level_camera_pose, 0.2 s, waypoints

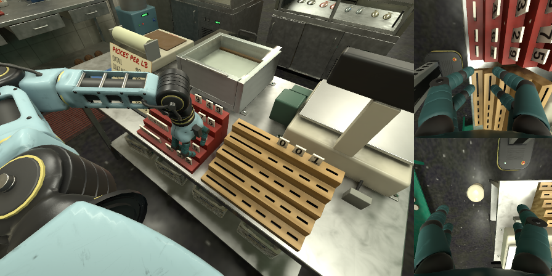R 534 262 -93, 0 100 0, -78 0 63, 112, tips 19 -66 131, 19 66 131, -19 66 131, -19 -66 131. L -43 447 347, 11 98 14, 62 -18 77, 29, tips 19 23 131, 19 -23 131, -19 -23 131, -19 22 131. Base. Head 39 50. Camera 602, 0 77 64, 100 0 0
R633566227500600500422500563112t500500500i500500500m500500500r500500500 L489612337511598514562482577029t500500500i500500500m500500500r500500500 B500500500 E500500

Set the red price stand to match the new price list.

L497600334512598515561481577030t500500501m500499501r500501500
